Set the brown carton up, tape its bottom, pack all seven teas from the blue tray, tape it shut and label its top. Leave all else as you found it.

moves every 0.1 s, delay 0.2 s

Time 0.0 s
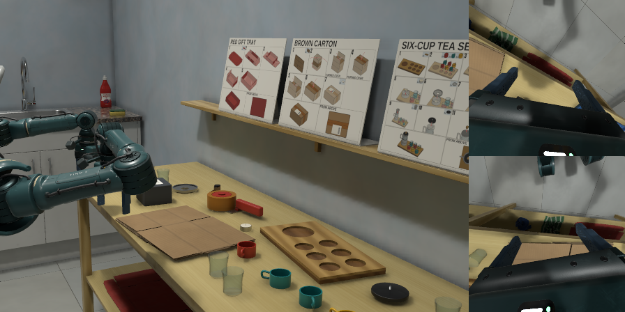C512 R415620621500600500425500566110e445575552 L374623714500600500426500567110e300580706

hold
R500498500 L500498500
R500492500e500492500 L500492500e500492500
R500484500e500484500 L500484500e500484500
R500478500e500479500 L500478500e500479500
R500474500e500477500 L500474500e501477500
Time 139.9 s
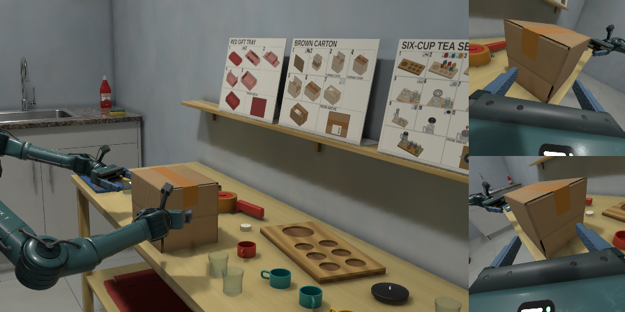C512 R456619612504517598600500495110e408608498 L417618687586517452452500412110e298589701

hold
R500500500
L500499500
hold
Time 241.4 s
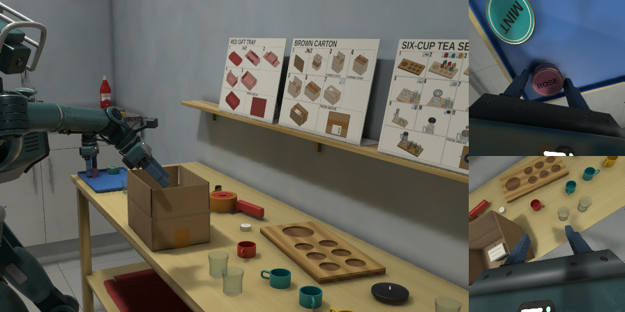C512 R457593599566574510514500401070e384540529 L345649840507600500497500400066e306573777

hold
L500500500500500500497
hold
L500500500500500500497
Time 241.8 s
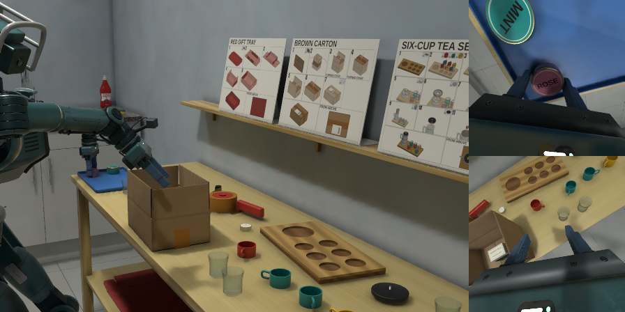C512 R458593599566574510514500401070e384540529 L345649840507600500497500400060e306573777

hold
L500500500500500500497
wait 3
L500485500
L501471499
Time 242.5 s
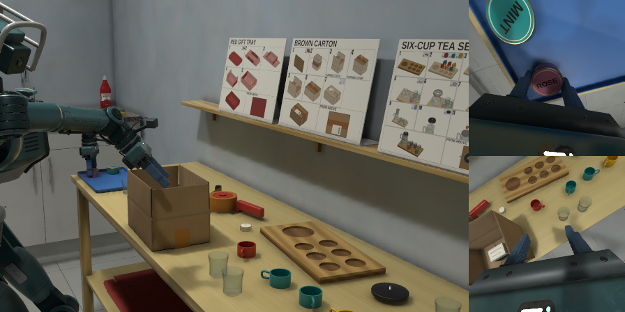C512 R458593599566574510514500401070e384540529 L345649840507600500497500400056e306573777

L504465493500501500500
L509466485499502499500e484505494
L516469470499505499500
L524471455498507498500
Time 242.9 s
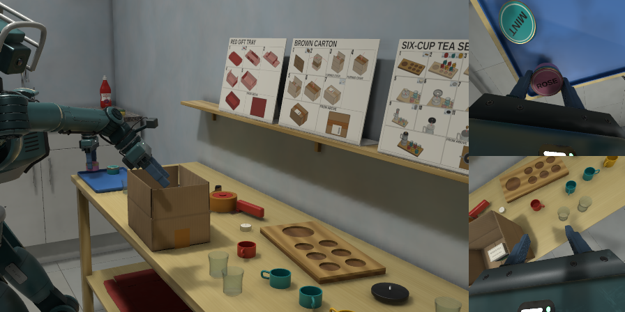C512 R457593599566574510514500401070e384540529 L345639839507600500496500400056e302573776

L529471447498509497500e482505492
L531472445497509497500e489506494
L531472444497509497500e495504497
L531473444497509497500e498500499
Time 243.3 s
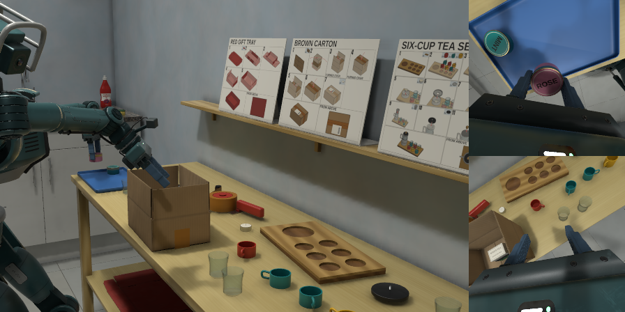C512 R457593599566575510514500401070e384540529 L354626822510599498486499401056e294575772

L531473444497509497500e504500502
L531472444497509497500e508499504
L531472444497509496500e512496506
L531472443496509496500e517493508
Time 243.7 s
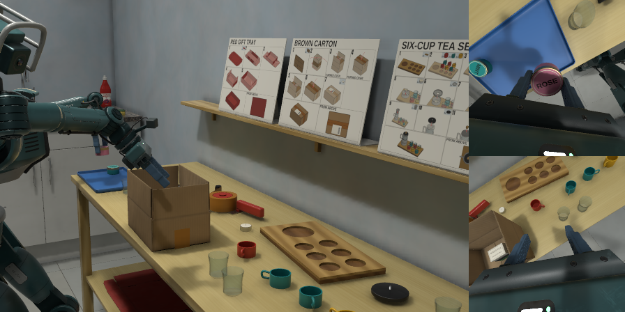C512 R457593599566575510514500401070e384540529 L367613798514599494473497404056e293576772

L532475443496509497500e523491510
L533477443497510497500
L534482442497510497500
L534487442497510497500
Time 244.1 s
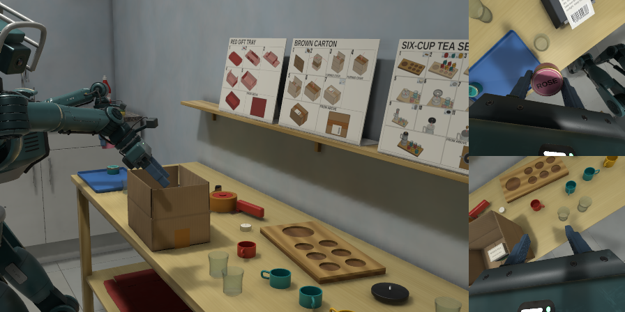C512 R458593599566574510514500401070e384540529 L380602775517598488461496408056e300574775

L535492442497510497500
L536496442496509496500
L537498441496509496500
L537498440497510496500
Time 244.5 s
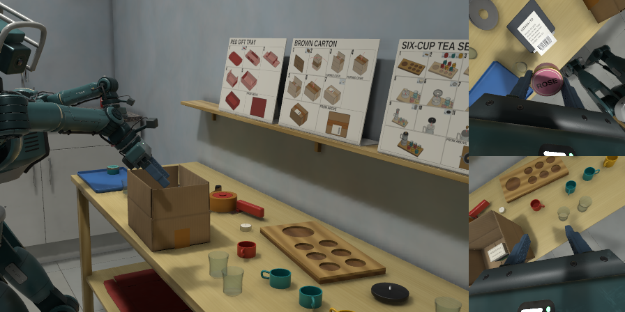C512 R457593599566574510514500401070e384540529 L394596750519597483447495415056e315565779

L537498440497510496500e554475493
L537498440497510496500e555474488
L537498441497510496500
L537498440497510497500
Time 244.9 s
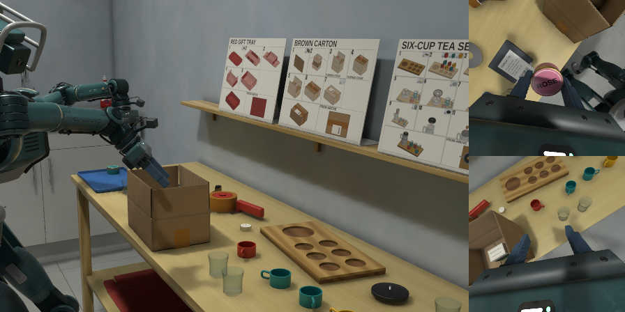C512 R457593599566575510514500401070e384540529 L409595724521595476435495424056e336555779

L537499440497510497500
L538499440497510496500
L538498440497509496500e551491463
L537498441497509496500e547492459
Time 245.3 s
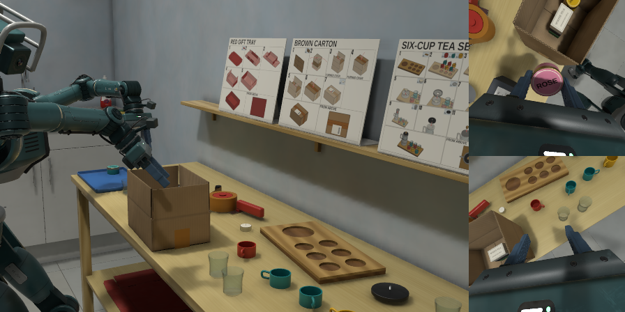C512 R458593599566574510514500401070e384540529 L425594699521593470425496435056e361547769

L537498440497510496500e544496456
L537499440497510496500e541501453
L537499440497510496500e537503450
L535499444497509496500e531505450
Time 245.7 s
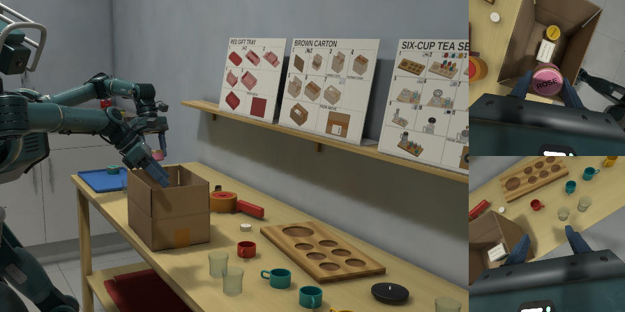C512 R457593599566574510514500401070e384540529 L440593674521591464416498446056e381544752

L522499464498506497500
hold
hold
L502500501
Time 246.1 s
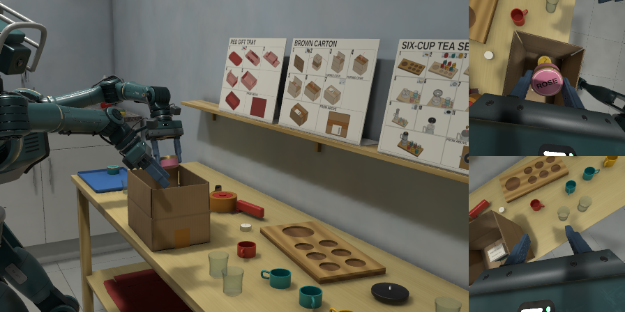C512 R458594599566575510514500401070e384540529 L453592652519589458410500457056e394546733

hold
hold
hold
hold
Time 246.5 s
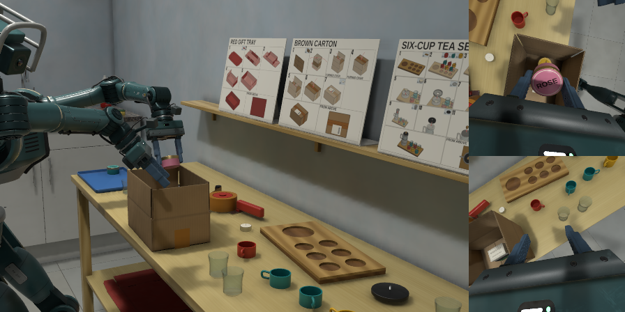C512 R458593599566574510514500401070e384540529 L453592652520589458410500457056e394546733

L492506519508499504500
L483511538516499508500
L479512546519500510500
L479514544519500510500
L483520536516500508500
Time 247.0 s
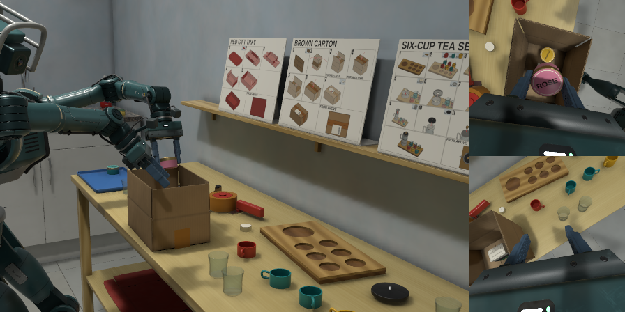C512 R458593599566574510514500401070e384540529 L450595660515594468410500457056e393544735

L487527527512500506500
L493538516507500503500
L497545506503500501500e505517500
L499549501e506519498
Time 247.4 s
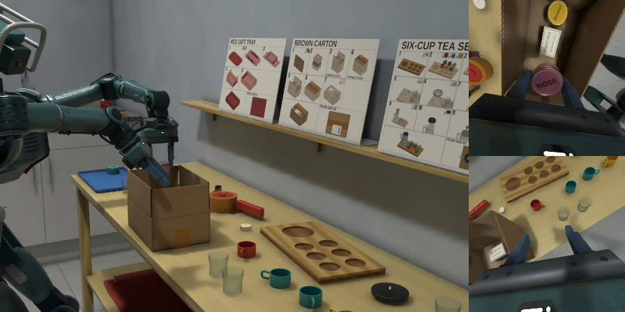C512 R457593599566574510514500401070e384540529 L442604675504599491410500457056e391543737

L499549500e506520497
L499550500500500500500
L500549500
L500543500
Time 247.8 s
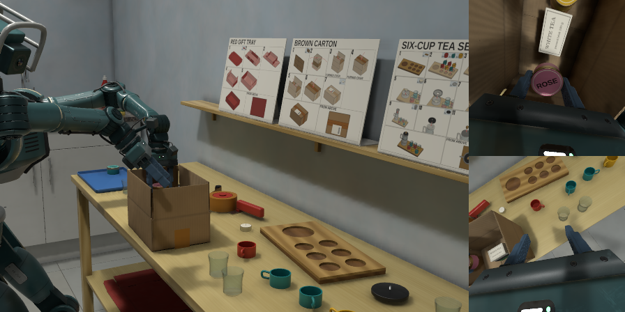C512 R458593599566574510514500401070e384540529 L442624677503600494410500457056e394551737

L499536500
L500527500
L500519500
L500509500
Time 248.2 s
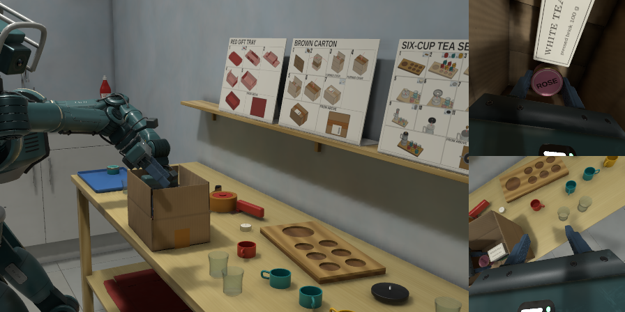C512 R458593599566575510514500401070e384540529 L442643677503600494410500456056e396561735

hold
hold
hold
L500501500500500500515
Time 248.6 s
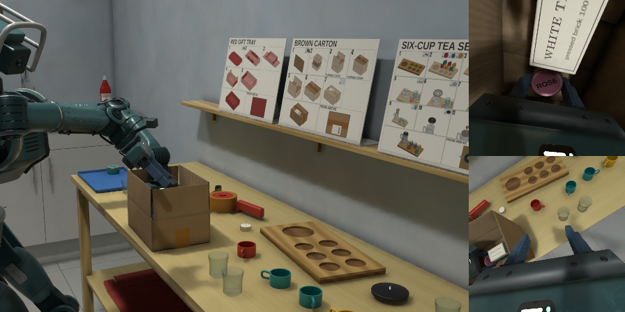C512 R457593599566574510514500401070e384540529 L442648677503600493410500456056e396564734

hold
hold
hold
hold
hold
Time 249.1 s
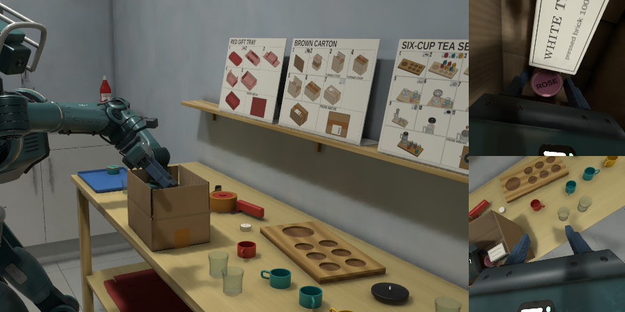C512 R458593599566575510514500401070e384540529 L442648677503600493410500456071e396564734

L500479500
L500458500
L501450500
L501451500
L501452500e495473502
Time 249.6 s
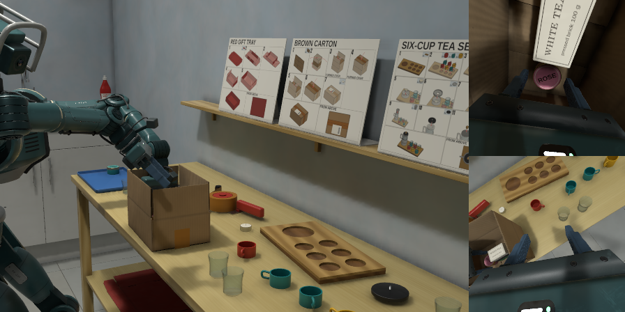C512 R458593599566574510514500401070e384540529 L442639677503600493410500457071e395560736

L500451499
L500451500
L500453502
L496460511
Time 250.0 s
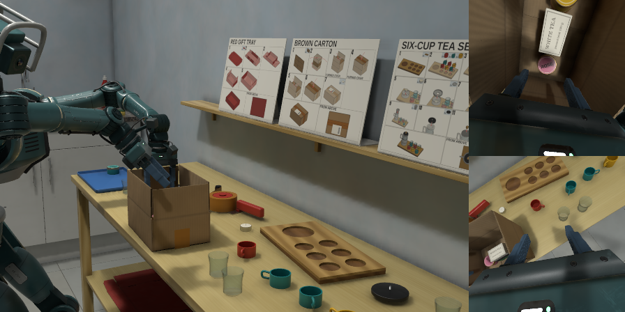C512 R458593599566574510514500401070e384540529 L442618677503600493410500457071e393548737

L490470522
L482483539
L475494554500499501500
L472500560e459503547
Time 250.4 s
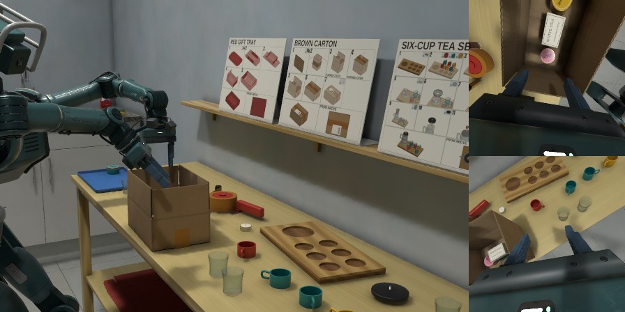C512 R458593599566574510514500401070e384540529 L439600683503600494410500457071e385541746

L471499560e456504543
L471499560e453508540
L472500561e452512535
L472500561500499501500e450515531
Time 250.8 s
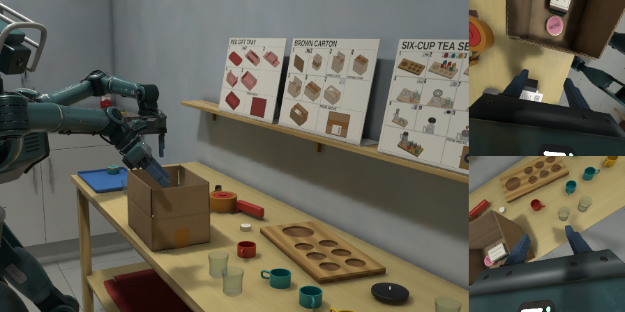C512 R458593599566574510514500401070e384540529 L427599709503600494410500456071e366543765

L471499560e451517525
L472499560e452518520
L472500560e452520516
L472500560500500501500e456519511
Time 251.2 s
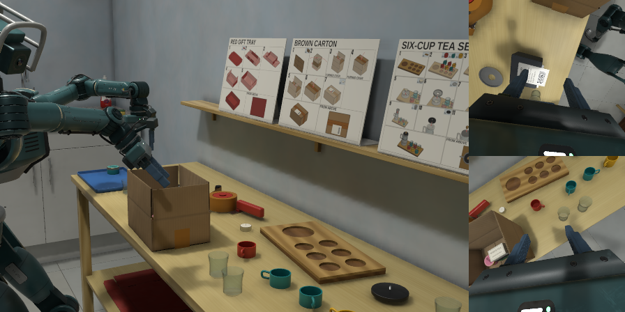C512 R458593599566574510514500401070e384540529 L416599732503600493411500455071e350548774

L472501560500499501500
L473504560
L473507559
L473511559
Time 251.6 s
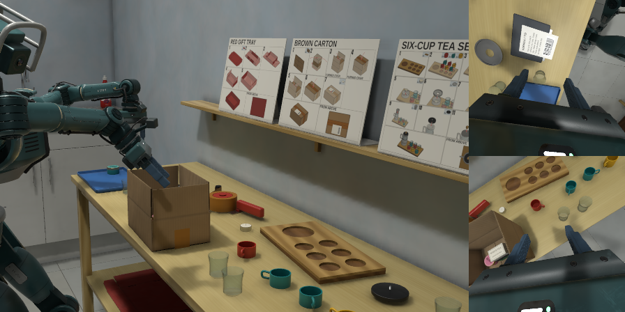C512 R458593599566574510514500401070e384540529 L404599758503600493411500454071e330557779

L473513560500499500503
L473514560
L473514559
L473515558
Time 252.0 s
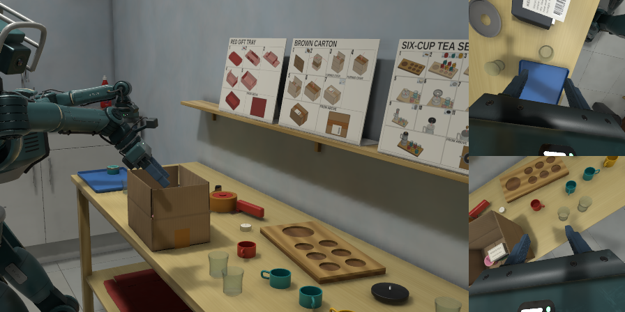C512 R457593599566574510514500401070e384540529 L392603784504600493411500454074e317564779

L473515559
L473514560500499501500
L475513556500499500503
L485508535501500500500
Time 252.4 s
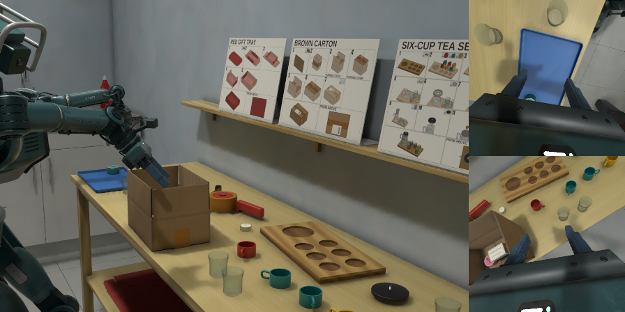C512 R457593599566574510514500401070e384540529 L380609809503600493412500453074e312567779

L496503512
hold
hold
L501500501
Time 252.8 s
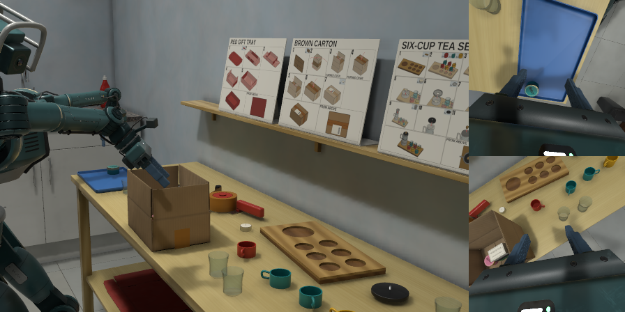C512 R457593599566574510514500401070e384540529 L373613825503600493412500453077e314565779

hold
hold
hold
B499502500
B498507500
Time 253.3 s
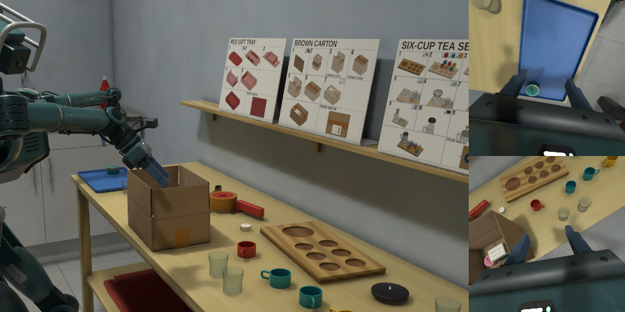C512 R458593599566574510514500401070e384540529 L373613825503600494412500453077e315565779

L500500500 B495515500
B492522499
B490527499
B489531499
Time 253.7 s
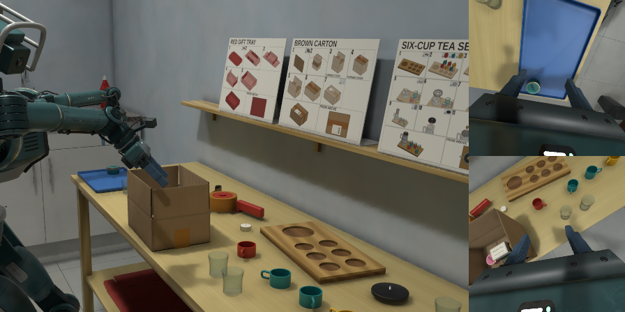C512 R456593603566575510514500401070e383540531 L371613828503600494412500453077e313565782

B489532500
B489531500
B490529500
B491525499
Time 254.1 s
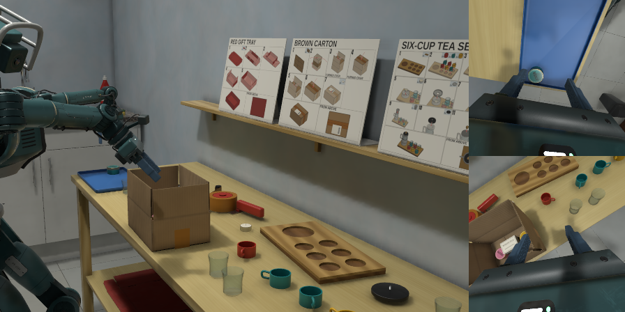C512 R449593615566574510514500401070e376540543 L365613841503600494412500453077e307565794

B494518499
B496511500
hold
hold
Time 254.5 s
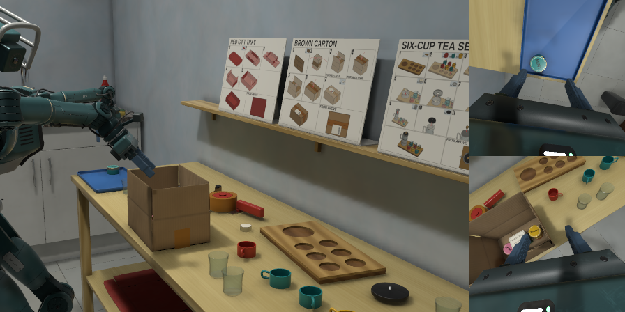C512 R444593624566574509514500401070e371540553 L361613850503600494412500453077e302565804

hold
hold
hold
L502518507
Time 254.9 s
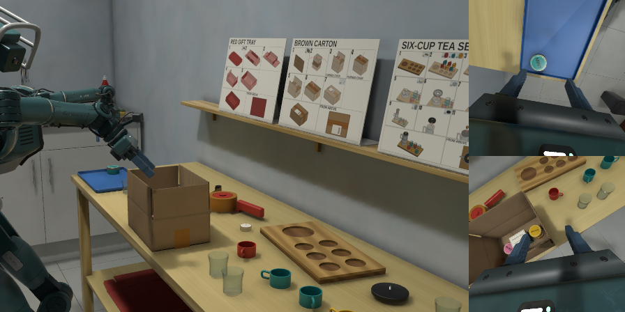C512 R444593624566574510514500401070e371540554 L360613850503600494412500453077e302565805

L504535513
L504543516
L504539515
L502524509
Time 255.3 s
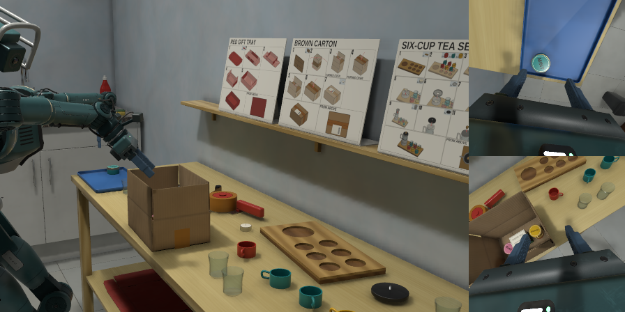C512 R444593625566574510514500401070e370540554 L362623854503600493412499453077e304565805

L501508504
hold
hold
hold
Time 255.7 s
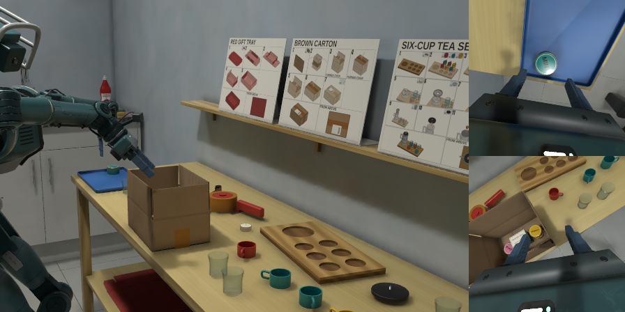C512 R444593625566574510514500401070e370540554 L362631857503600494412500453077e311564806

hold
L500500499
L500500498
hold
L500500500
hold
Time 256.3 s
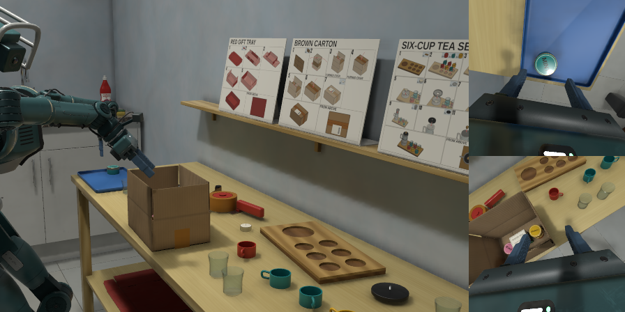C512 R444593625566574510514500401070e370540554 L363631857503600494412500453077e310564806

hold
L503515496
L505528492
L505530492
L503525496
L501523498
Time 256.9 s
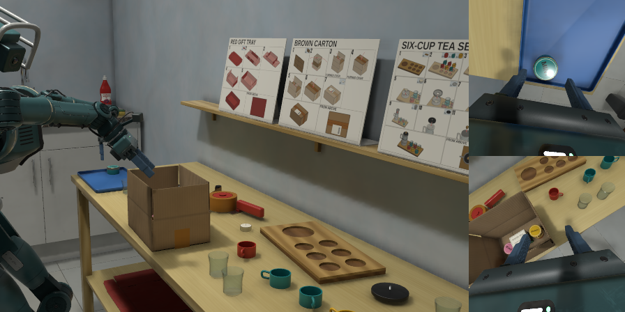C512 R444593625566574510514500401070e370540554 L364637855503600494412500453077e311565806

L500521500
L499513500
hold
hold
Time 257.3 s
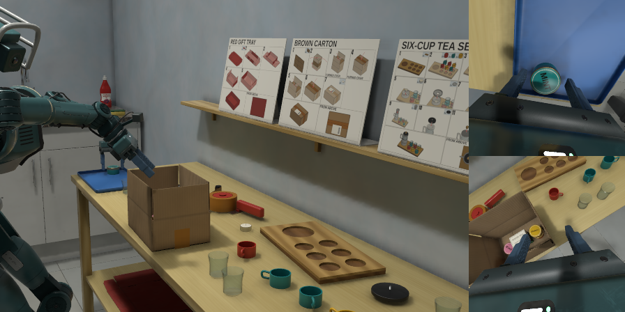C512 R444593625566574510514500401070e370540554 L365648854503600494412500453077e315567806

L501499500500500500497
hold
L500500500500500500497
hold
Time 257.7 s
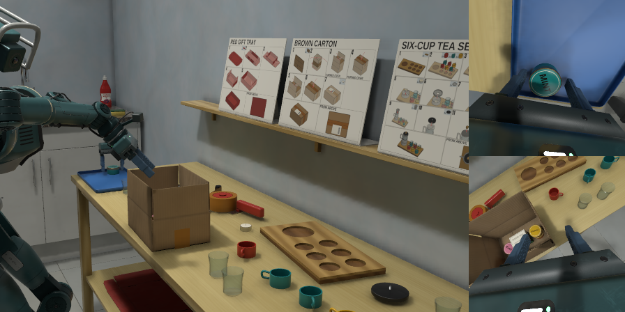C512 R444593625566574510514500401070e370540554 L364649854503600494412500453074e315567806

L500500500500500500497
hold
L500500500500500500497
hold
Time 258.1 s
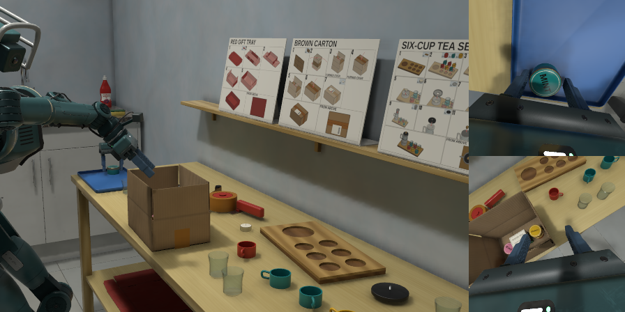C512 R444593625566574510514500401070e370540554 L364649854503600494412500453068e315567806

L500500500500500500497
hold
L500500500500500500497
hold
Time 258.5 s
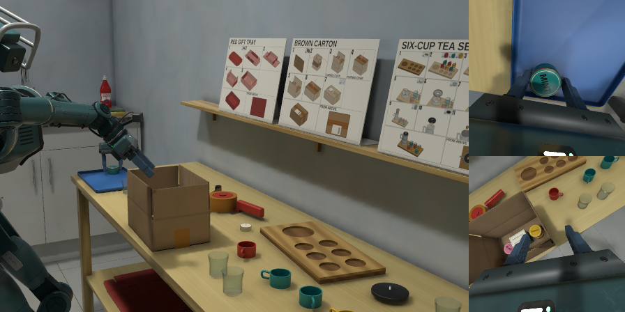C512 R444593625566574510514500401070e370540554 L364649854503600494412500453062e315567806

L500500500500500500497
hold
L500500500500500500497
hold
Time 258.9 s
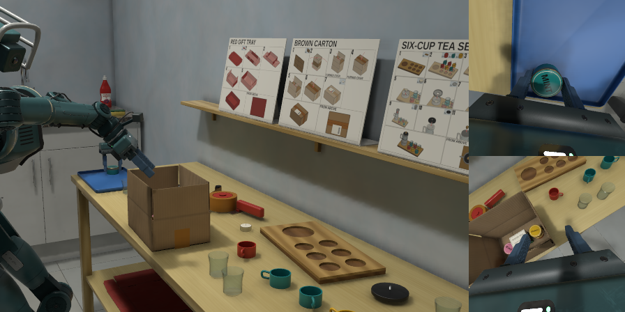C512 R444593625566574510514500401070e370540554 L364649854503600494412500453056e315567806

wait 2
L500485500
L501470499
L503464493
L507467483499500499500
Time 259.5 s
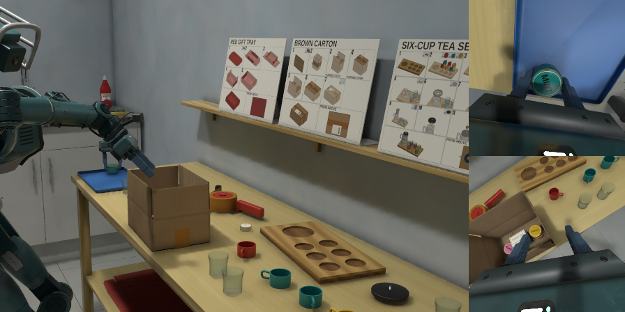C512 R444593625566575510514500401070e370540554 L365645854503600494412500453056e314566806

L514469466498500499500
L520471451498500499500
L523472444497501499500
L524472442496501499500
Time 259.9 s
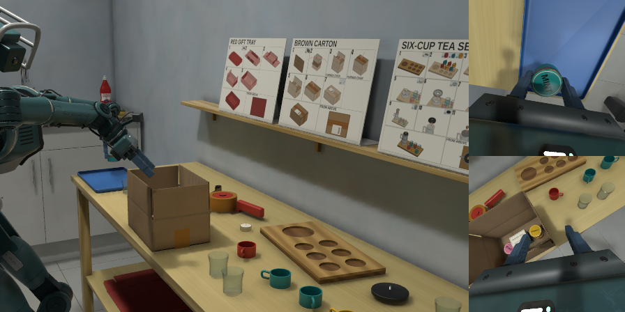C512 R444593625566574510514500401070e371540554 L369630843504600492412500453056e306565806

L524472440496500498500
L524473440497500498500
L524472440496500499500
L525472440496500499500
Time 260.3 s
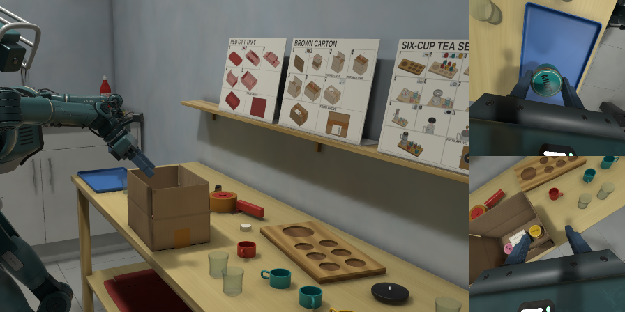C512 R444593625566574510514500401070e371540554 L380616815507599488411501454056e303565805

L525473441496500498500
Re500500501 L524473441496501498500e524489501
L525474441496501498500
L526475440497500498500
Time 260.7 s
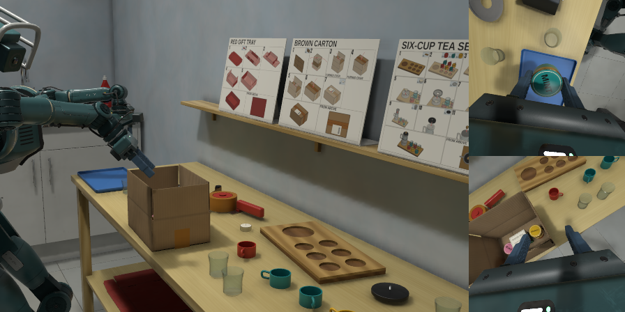C512 R444593625566574509514500401070e371540554 L389606793509598483411500454056e308563806

L526482439497500499500
L528487438496500498500
L529492438496501498500
L530495438496501498500e543483486
